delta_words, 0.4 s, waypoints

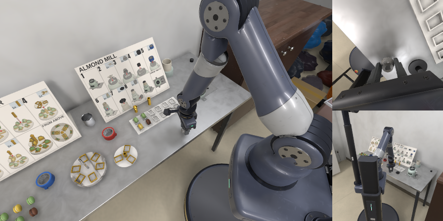R 74 712 438, 0 100 -1, -31 1 95, 37. Base. Camera 747, -2 79 61, 100 2 0

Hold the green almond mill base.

R right 34 up 77 away 109 cw 28 close 6 B500500500
